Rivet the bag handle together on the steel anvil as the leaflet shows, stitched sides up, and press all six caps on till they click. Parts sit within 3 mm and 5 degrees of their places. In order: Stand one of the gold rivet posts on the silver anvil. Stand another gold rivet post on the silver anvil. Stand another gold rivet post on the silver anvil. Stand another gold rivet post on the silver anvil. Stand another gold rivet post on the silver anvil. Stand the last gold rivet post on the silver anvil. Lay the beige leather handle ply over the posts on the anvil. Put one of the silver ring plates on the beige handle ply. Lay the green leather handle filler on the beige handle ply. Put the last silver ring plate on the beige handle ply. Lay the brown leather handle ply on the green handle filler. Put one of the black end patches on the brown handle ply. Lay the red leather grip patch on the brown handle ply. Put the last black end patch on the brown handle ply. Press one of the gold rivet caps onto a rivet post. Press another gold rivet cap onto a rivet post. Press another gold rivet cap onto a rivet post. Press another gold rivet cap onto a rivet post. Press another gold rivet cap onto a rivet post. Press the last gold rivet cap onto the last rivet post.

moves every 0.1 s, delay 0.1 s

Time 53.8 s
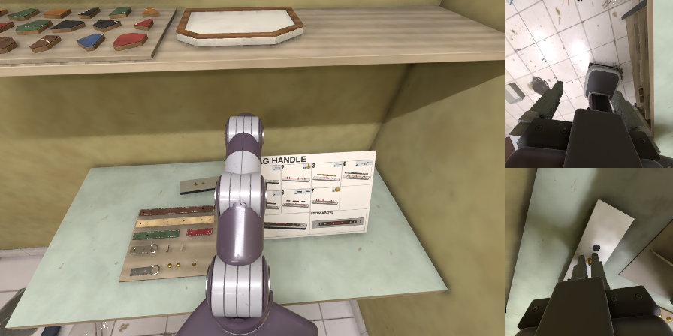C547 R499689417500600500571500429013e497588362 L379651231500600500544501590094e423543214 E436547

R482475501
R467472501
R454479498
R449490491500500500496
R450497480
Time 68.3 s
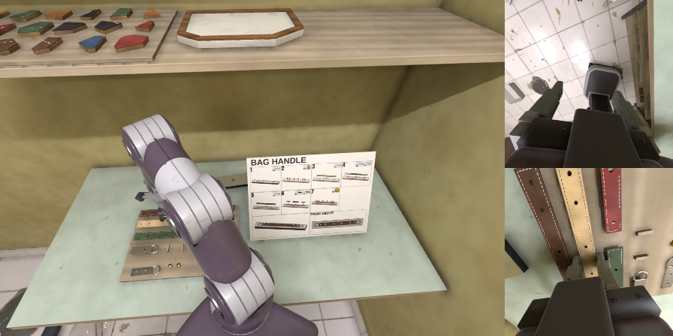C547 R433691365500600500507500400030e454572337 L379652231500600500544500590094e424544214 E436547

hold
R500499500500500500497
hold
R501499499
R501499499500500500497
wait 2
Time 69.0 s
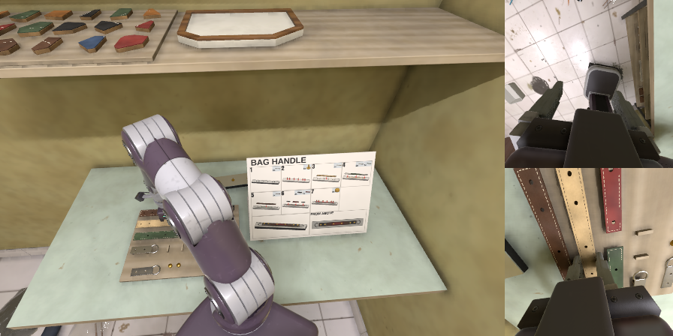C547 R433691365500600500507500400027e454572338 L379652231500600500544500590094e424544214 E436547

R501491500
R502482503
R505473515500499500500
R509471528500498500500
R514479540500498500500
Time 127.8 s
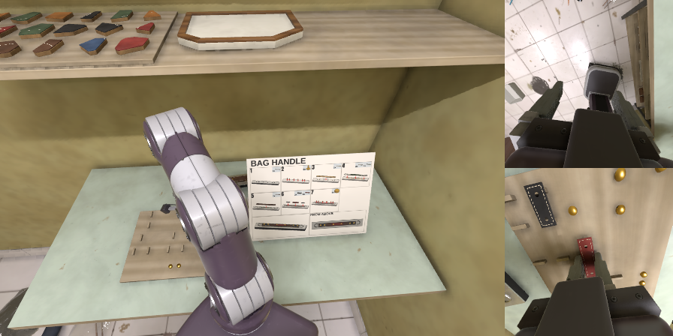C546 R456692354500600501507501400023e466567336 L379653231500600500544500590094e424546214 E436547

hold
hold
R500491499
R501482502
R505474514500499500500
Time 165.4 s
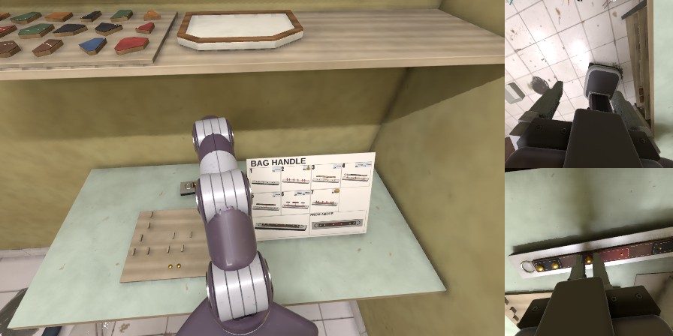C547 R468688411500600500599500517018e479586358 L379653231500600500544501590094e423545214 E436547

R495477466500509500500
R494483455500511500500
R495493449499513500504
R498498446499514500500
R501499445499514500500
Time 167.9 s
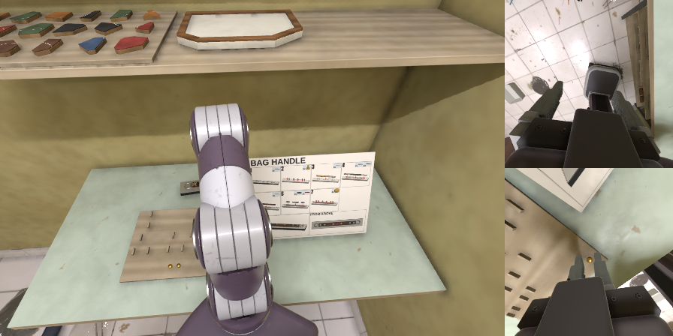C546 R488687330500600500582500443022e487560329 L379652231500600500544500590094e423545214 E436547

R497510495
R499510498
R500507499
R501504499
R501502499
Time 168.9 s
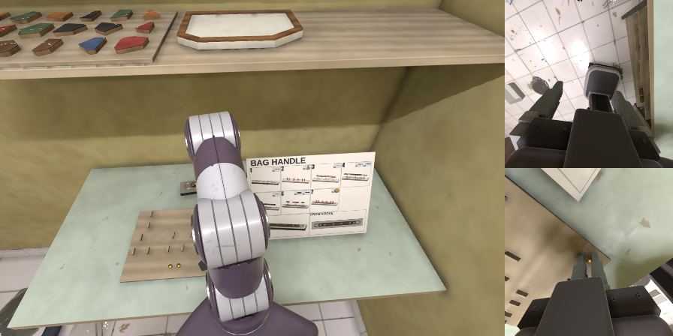C546 R486693328500600501582500443012e484566332 L379652231500600500544500590094e423545214 E436547

hold
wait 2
R501491500
R499481502
R493472510500497500500
R487468521500494500500e497471486 Le500501500
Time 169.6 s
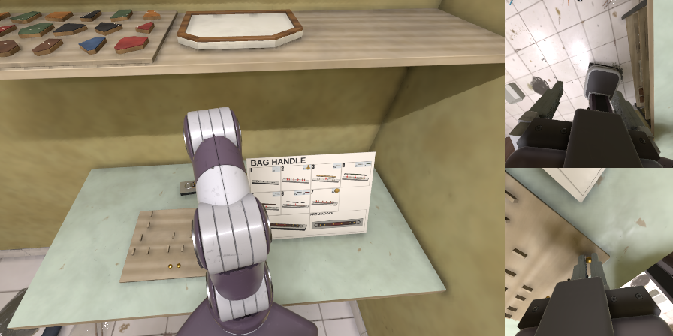C547 R485688329500600501582501443012e485562329 L379652231500600500544500590094e423545214 E436547

R481476534499491500500
R477488544499488500500
R475497549500487500500
R476499549501487501500
R478499549501488501500
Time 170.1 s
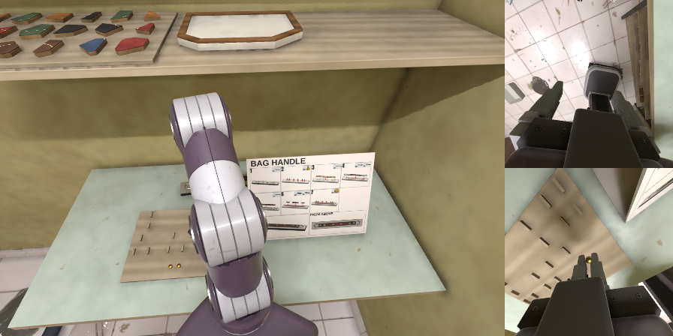C547 R475680350500600500592500460012e481555329 L379653231500600500544500590094e423546214 E436547

R480499551501488501500
R484499551501488500500
R487499552501487500500
R491499553501487501500
R496499553501488501500
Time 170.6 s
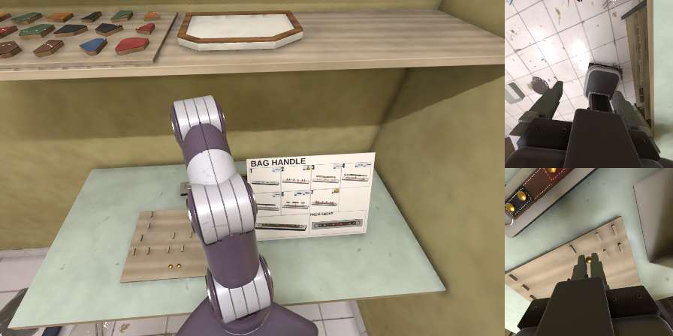C547 R466680378500600500598500482012e477563340 L379653231500600500544500590094e424546214 E436547

R503499553501488500500
R510499552501487500500
R519500549501487500500
R526502544501488500500
R529506535502490500500
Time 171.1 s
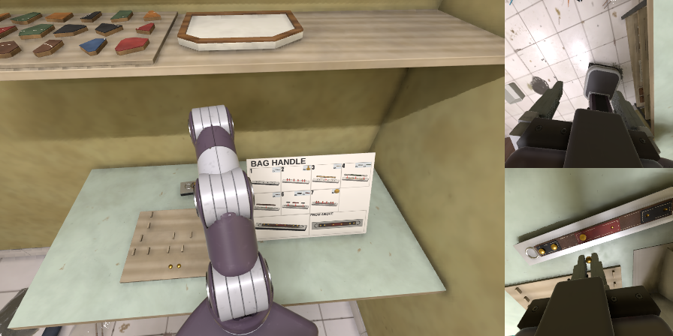C547 R471680405500600499600500505012e480575353 L379653231500600500544500590094e424546214 E436547

R528510526502491500500
R523509516501494500500
R516506509501496500500
R508503504
hold
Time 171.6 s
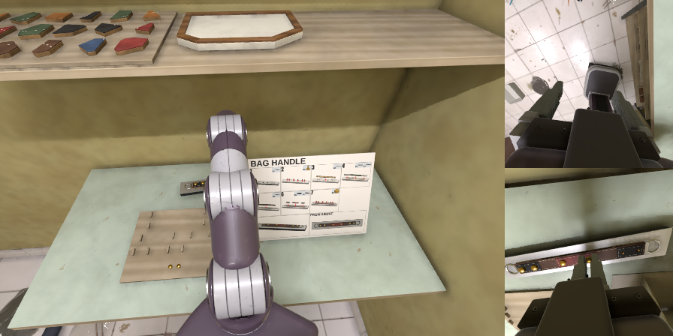C547 R483685416500600500598500517012e487586360 L379653231500600500544500590094e423546214 E436547

hold
hold
R501499497
R501499495
R501500494
R501500493
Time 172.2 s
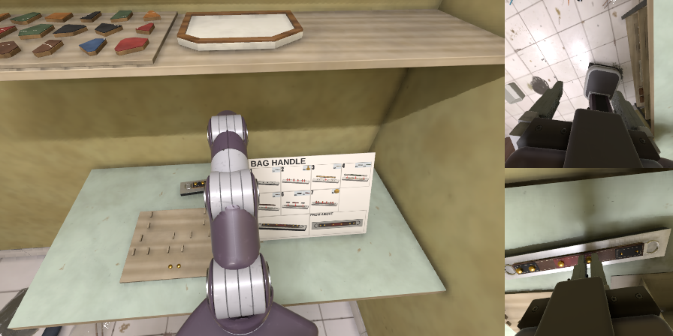C547 R483685415500600501599500517012e487585359 L379653231500600500544500590094e423546214 E436547

R501502495
R501503497
R501504498
R500504499
R500504499
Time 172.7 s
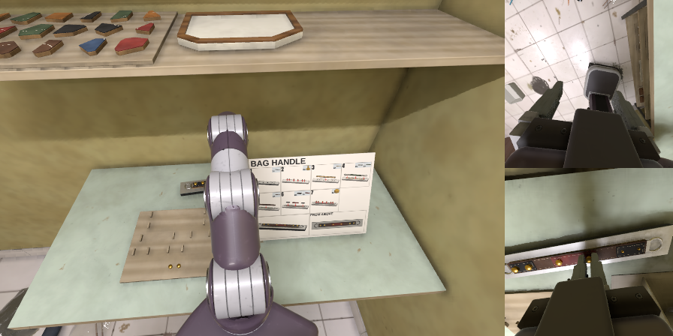C547 R483687413500600501599500517012e488585359 L379653231500600500544500590094e423546214 E436547

R500503499
R501502499
R501503499
R500504499
hold
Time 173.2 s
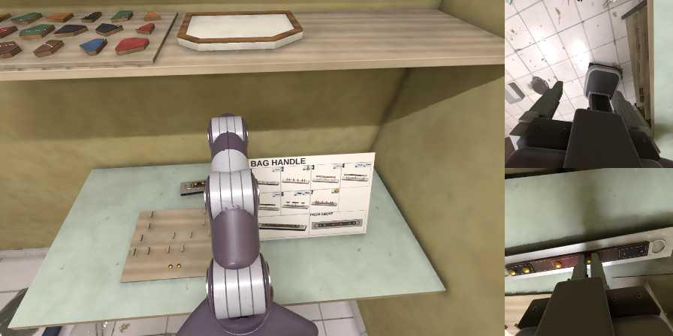C546 R483688414500600501599500517012e488587360 L379653231500600500544500590094e423546214 E436547

hold
hold
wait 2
R501501498500500500515
R501501498500500500506
hold
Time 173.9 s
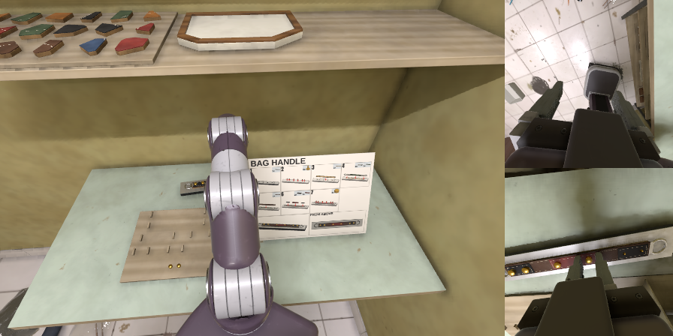C547 R483689414500600501599500517026e487587360 L379653231500600500544500590094e423546214 E436547

R500499499
R500498499
R499492499
R495485498500502500500
R483479492500508500500
R471477483500514500500
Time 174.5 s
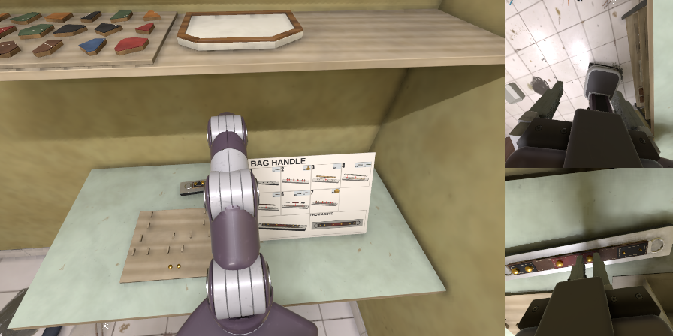C547 R482686413500600501599500516018e487585359 L379653231500600500544501590094e423546214 E436547

R466484472499519500500
R466493463499522500504
R470498456499523500500
R475499451499523501500
R480499448499524501500
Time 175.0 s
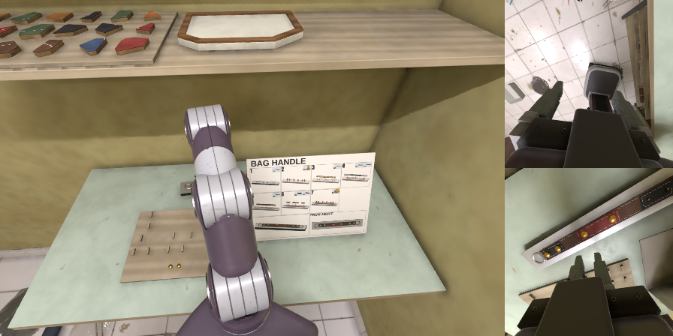C547 R464680396501600501597500478022e476571348 L379653231500600499544501590094e424546214 E436547

R483499448500524500500
R485499447499523500500
R486499446499523501500
R488500446499524501500
R489500446499524500500
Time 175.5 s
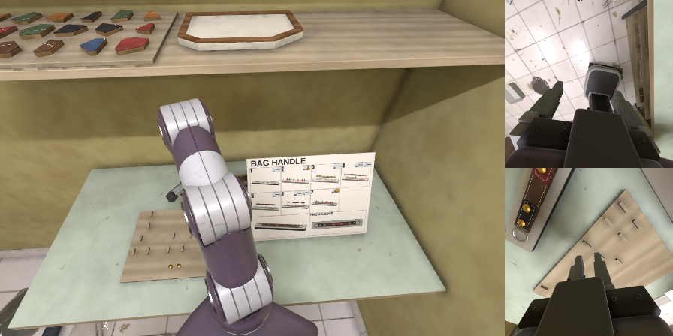C547 R456680372500600501582501443022e471563338 L379653231500600499544501590094e424546214 E436547

R490499445499523500500
R492500445499523500500
R493505446499523500500
R493510449499522500500
R495514455499519501500
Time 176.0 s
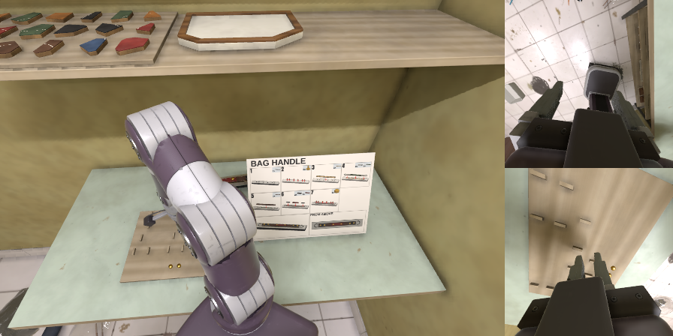C546 R450681342500600501547501412022e463558322 L379653231500600500544500590094e423546214 E436547

R497514463500516501500
R498511473500511500500
R499507482499507500500
R500503491
hold
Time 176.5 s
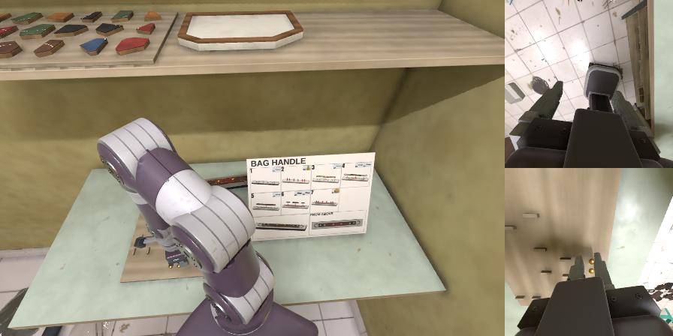C546 R448687327500600500526500404022e458561318 L379653231500600500544500590094e424546214 E436547

hold
R494500498
R488502497
R488506497
R491509498
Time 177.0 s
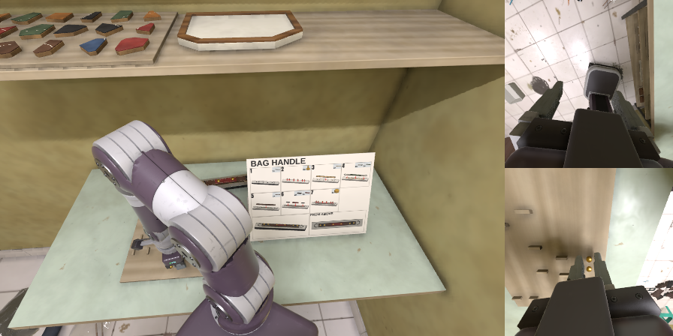C546 R445688326500600500526500404022e456562317 L379653231500600500544500590094e423546214 E436547

R496510498
R499509499e498509500 Le500499500
R501507500e501508500
R501504500e502505499 Le500500500
hold
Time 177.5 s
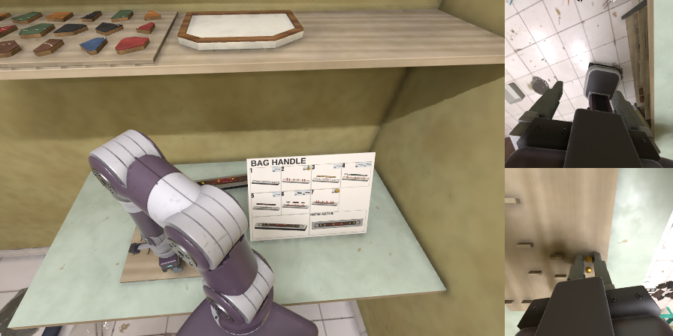C546 R443692326500600500527500404022e453566317 L379653231500600500544500590094e424545214 E436547

hold
hold
R501500499500501500478
hold
hold
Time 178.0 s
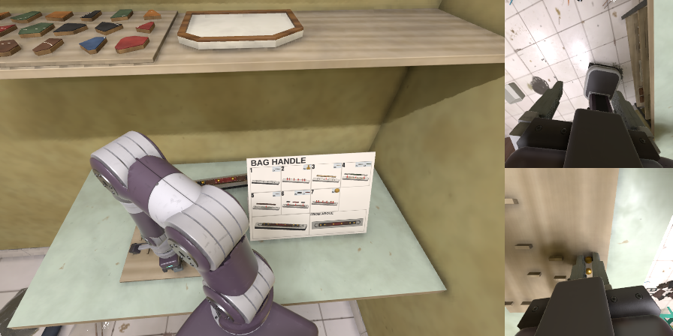C546 R443693326500600500526500403011e453567317 L379652231500600500544500590094e424545214 E436547

hold
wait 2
R500490500
R501480503
R501471514500498500500
R501468528500496500500
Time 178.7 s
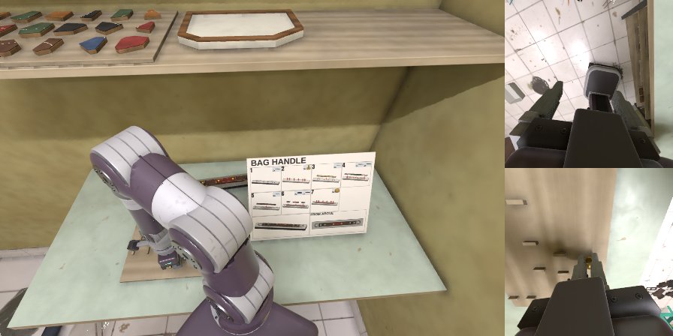C546 R443687327500600500526500403012e456563316 L379652231500600500544500590094e424545214 E436547

R503477542500495500500
R503488552500494500500
R505496556500493499500
R506499556501493499500
R508500556501493500500
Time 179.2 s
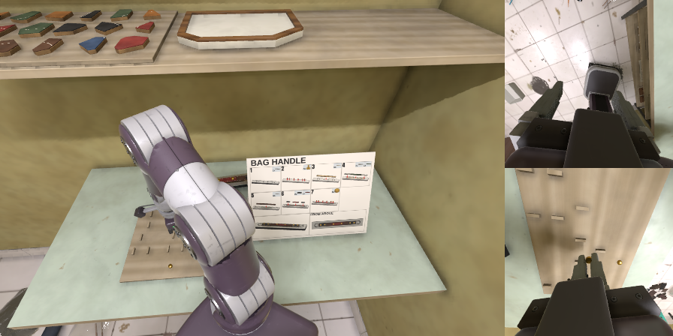C547 R444679351500600499536499407012e464559324 L379652231500600500544500590094e424545214 E436547

R509500556502493500500
R511499555502494500500
R513499555501494500500
R516500554501493500500
R519500553501493500500
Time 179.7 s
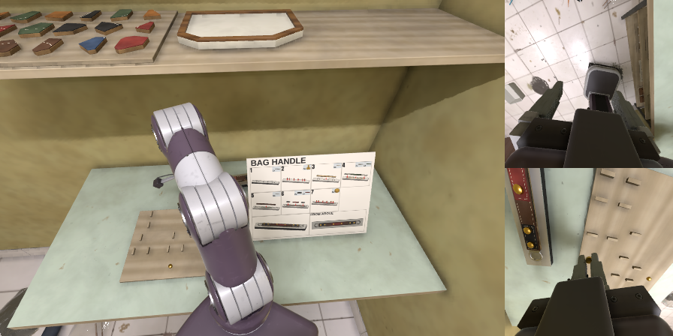C547 R450679380499600499547500412012e468567339 L379652231500600500544500590094e424545214 E436547

R523500552501493500500
R527500550501493500500
R532500546502493499500
R537499542502493499500
R543499536501493500500
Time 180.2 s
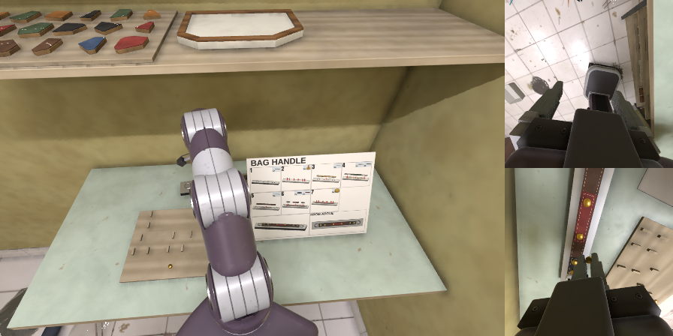C547 R464679406500600500558500419012e476577352 L379652231500600500544500590094e424545214 E436547

R548500530501493500500
R552501521501494500500
R554502513501494499500
R549506506501494499500
R541509501501495499500
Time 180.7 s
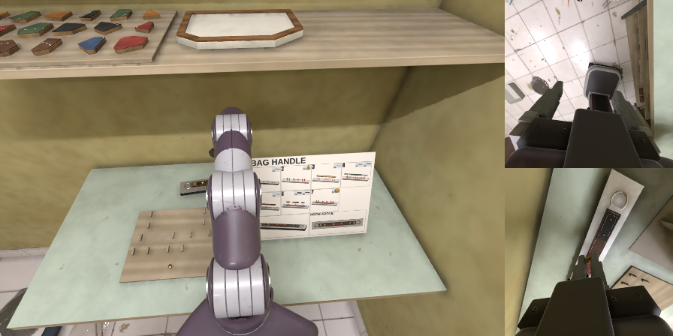C547 R490680418499600500567501426012e490585359 L379652231500600500544500590094e423545214 E436547

R529510498500497499500
R519507498500498500500
R510503499
hold
hold
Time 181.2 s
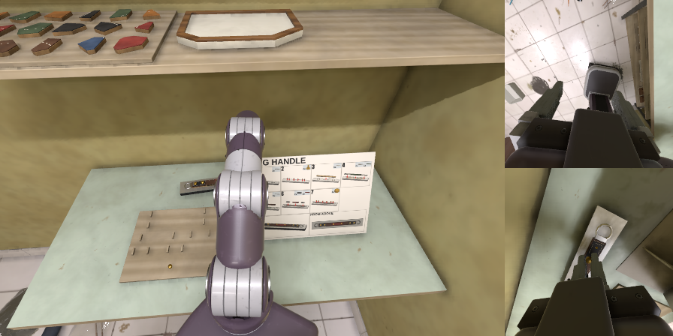C547 R501684418499600500571501429012e498587360 L379652231500600500544500590094e423545214 E436547

R500499498
R500499498
R499499497
R497499496
R496500495
R497501495
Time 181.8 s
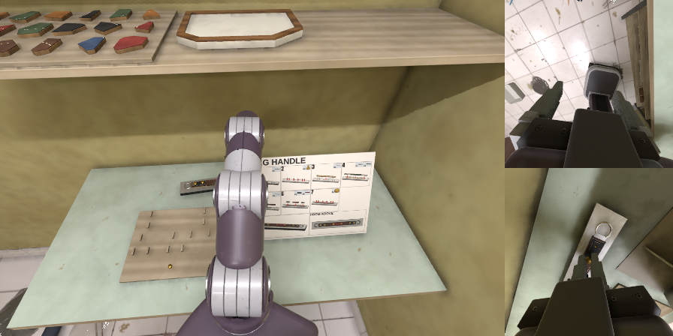C547 R500684417500600501570501429012e497587360 L379652231500600500544500590094e423545214 E436547

R498502497
R500504498
R500505499
R500504499
R500503499
